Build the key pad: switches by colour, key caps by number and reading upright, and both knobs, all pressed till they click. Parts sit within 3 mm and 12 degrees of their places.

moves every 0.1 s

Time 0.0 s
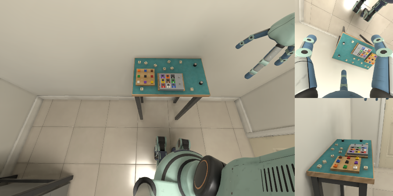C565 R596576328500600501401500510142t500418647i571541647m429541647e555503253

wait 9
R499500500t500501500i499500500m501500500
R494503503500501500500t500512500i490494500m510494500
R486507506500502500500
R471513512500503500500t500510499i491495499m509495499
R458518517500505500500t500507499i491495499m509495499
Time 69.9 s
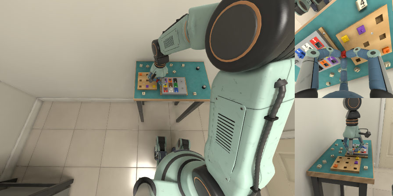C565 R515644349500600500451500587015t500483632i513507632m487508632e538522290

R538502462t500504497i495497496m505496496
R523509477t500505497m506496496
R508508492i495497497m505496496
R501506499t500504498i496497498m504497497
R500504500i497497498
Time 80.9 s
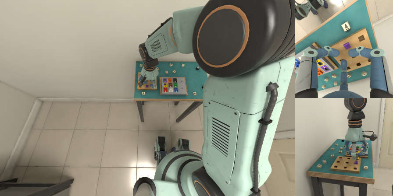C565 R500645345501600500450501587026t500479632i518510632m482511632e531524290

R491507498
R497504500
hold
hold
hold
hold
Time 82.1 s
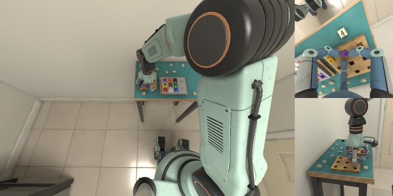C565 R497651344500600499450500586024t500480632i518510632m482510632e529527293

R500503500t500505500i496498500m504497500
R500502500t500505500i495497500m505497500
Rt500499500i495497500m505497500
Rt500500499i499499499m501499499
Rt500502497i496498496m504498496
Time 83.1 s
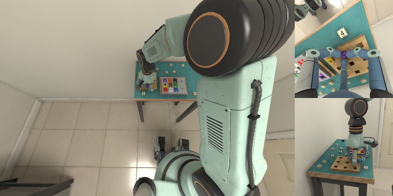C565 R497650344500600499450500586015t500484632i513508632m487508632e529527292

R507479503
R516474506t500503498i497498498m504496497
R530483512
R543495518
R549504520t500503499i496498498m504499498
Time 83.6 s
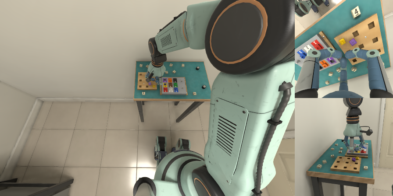C565 R510642349500600500450500586008t500487631i510506630m490505630e536523290

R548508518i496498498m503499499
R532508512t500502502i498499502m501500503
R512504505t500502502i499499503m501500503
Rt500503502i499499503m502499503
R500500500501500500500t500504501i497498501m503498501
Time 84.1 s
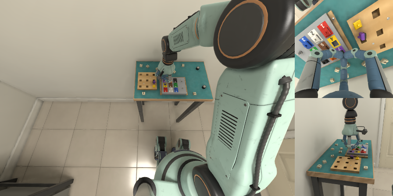C565 R523645355500600500450500586002t500491633i507504633m493504633e541525293

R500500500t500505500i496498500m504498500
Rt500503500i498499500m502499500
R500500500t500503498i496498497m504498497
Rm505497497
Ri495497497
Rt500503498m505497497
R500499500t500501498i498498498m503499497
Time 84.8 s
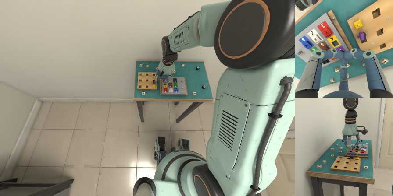C565 R523645355500600500450500586000t500492633i506504633m494503634e541524293

R500497500t500495499i504502499m496502498
R491497498499490503500t500489500i510506499m490506499
R478498495498474508500t500488501i511507500m489507500
R470501494498464511500t500492500
R468504493499460512500
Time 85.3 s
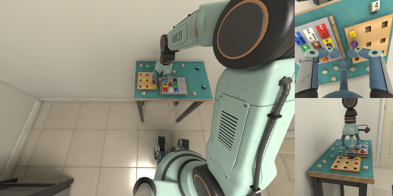C565 R517644353493600497430497571020t500481633i515509632m485509633e540525293

R477504495499471509500m498501500
R490503498500487505500
hold
hold
R500500500
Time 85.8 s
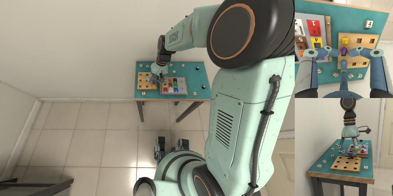C565 R509645351484598493411489544026t500479633i518511633m482511633e539526295

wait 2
R499501499
R498502498
R498505498
R498507498
R499508499
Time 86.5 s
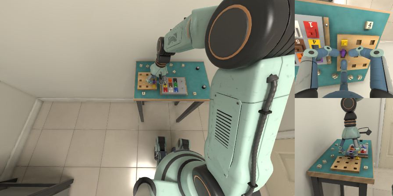C565 R508647350484598493411489544026t500479633i518511633m482511633e538527295

R499507500
R500507500
R500506500
R500504500
R500502500
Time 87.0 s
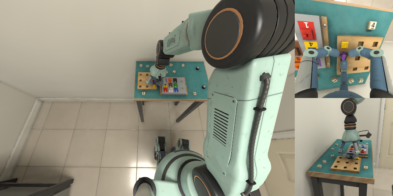C565 R508650350484598493411489544026t500479633i518511633m482511633e538528297

hold
Rt500506500i496497500m505497500
hold
Ri496497500
Rt500504500i495497500m505497500
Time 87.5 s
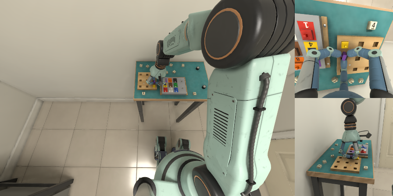C565 R508651350484598493411489544017t500484633i515508633m485509633e538528297

Rt500500499i497499498m503498498
R500501500t500502498i495498496m505497496
Rt500504496i493496493m508496493
Ri493497495m507496495
Ri494498497
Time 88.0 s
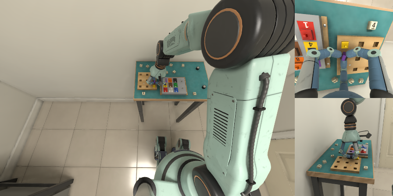C565 R508651350484598493411489544014t500485631i513507631m486507632e538529297

Rt500503498
hold
hold
R500493500
R500485501499499498500
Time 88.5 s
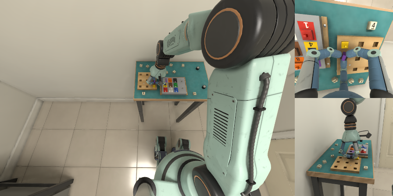C565 R508650350484598493411489544014t500485631i514507631m486507632e538528296

R501478504499497493500
R501477508498494485500
R500490510496488470500
R499506511494484458500
R497513509495486463500
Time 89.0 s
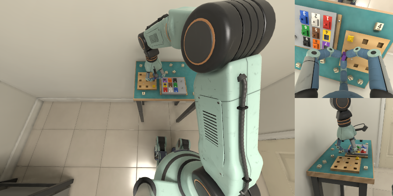C565 R510643354525596488408528528014t500485631i513507631m486507632e526534299

R498512504496491475500
R500508499498495488500
R500505499
R500503499500500499500
hold
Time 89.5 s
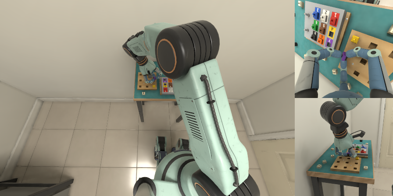C565 R510647355548587488415549520014t500485631i513507631m486507632e518543303

hold
hold
hold
R500502500503499496500
R500504500506498491500
R499506499505498493500
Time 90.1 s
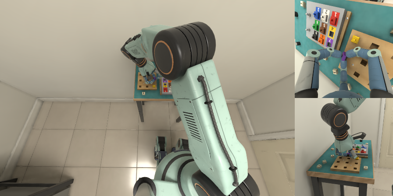C565 R510648355553584492418554521014t500485631i513507631m486507632e516544303

R500505500503499497500
R501504500i494499498m508496495
R500504500
hold
R500501500t500502499i495499498m506497496
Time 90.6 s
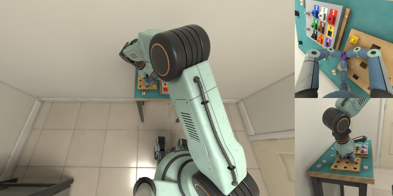C565 R510650355555583495419555521014t500485631i513507632m486507632e515545303

Rt500501500i498500500m502499499
Rt500499500i501500500m499500500
Rt500497500i503502500m497502500
Rt500495500i504502500m496503500
Rt500496500i504502500
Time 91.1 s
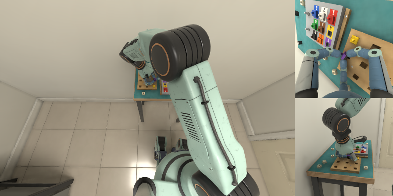C565 R510650355555583495419555521020t500482632i515508632m484509632e515545303

Ri503502500
hold
Ri502502500
hold
Ri502502501
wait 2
R498496500
R497492500i501502501
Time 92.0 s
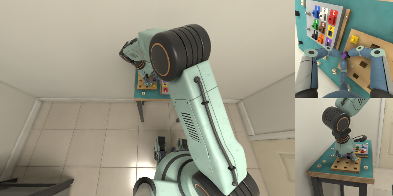C565 R509648355555583495419555521026t500480632i519510632m482510633e515545302

R498490500500500503500
R500491500501500509500t500499500
R501490501502500518500t500499501m500501500
R500491501502500526500
R500494500502500530500
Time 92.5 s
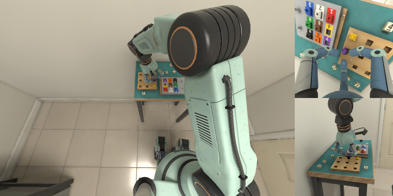C565 R509644355533594497408533522027t500479632i519511632m482511633e524534298

R500498500503500529500
R501499501503500521500
R501499501502500513500
R500499501500500507500
hold
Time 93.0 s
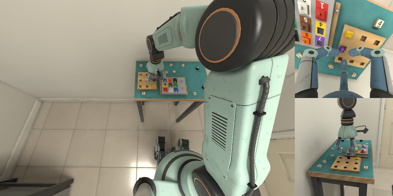C565 R508644356500600500403500523027t500479633i519511632m482511633e534527294

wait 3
Ri499500500
R500499500500501500500
R500499500500505500500
R501500500500511500500
R503500500500522500500
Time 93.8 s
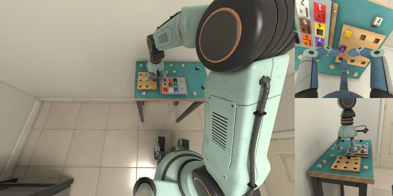C565 R508643356500600500405500530026t500479633i518511632m482511633e534527294

R504500500500532500500
R504500500500537499500
R502500500500536499500
R501502500500527500500
R501504500500516500500
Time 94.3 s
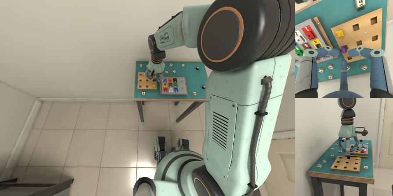C565 R509644356500600500438500579026t500479633i518511632m482511633e535527294

R500504500500508500500
R500502500
hold
R500501500
hold
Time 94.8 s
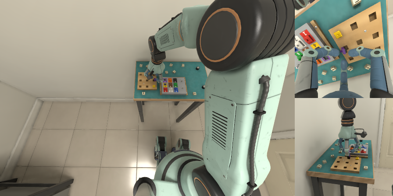C565 R509645356500600500444500583026t500479633i518511632m482511633e535527295

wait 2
R500501500t500502499i499499499m502499499
R500502500t500504498i496497498m505497497
R500505499t500501499i499499499m502499499
R500507499t500502499i497498498m503498498
R499508500t500499501i500500501m500500501
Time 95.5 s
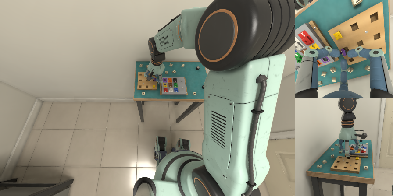C565 R509647355500600500444500583020t500481631i516509631m485509631e535528296

R499508501t500502499i498499499m502498499
R500507500t500499501i502501502m498501502
R501506500i501501502
R500504500
R500502500t500500501
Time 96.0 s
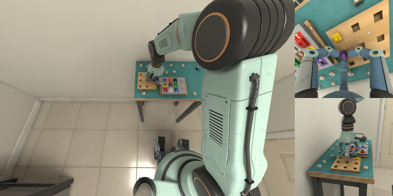C565 R509650356500600499444500583022t500481632i516510633m484509632e534530297

R500501500
hold
Rt500505500i495497500m504498500
hold
Rt500505500m504498500
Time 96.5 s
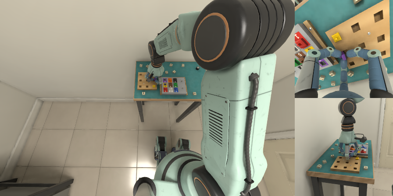C565 R509651356500600500444500583015t500485633i513508633m486508633e534530297

Rt500499500i499499499m504497500
Rt500501499i497498498m502499499
Rt500503497i495496496m504498496
Rt500505497i494497496m504498496
hold
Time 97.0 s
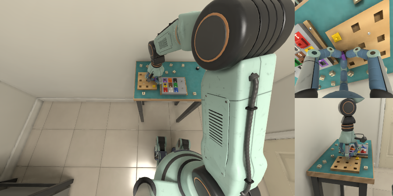C565 R509651356500600500444500583013t500485632i512508633m487507632e534530297

Rt500504498
Rt500503498
Ri496496497
hold
hold
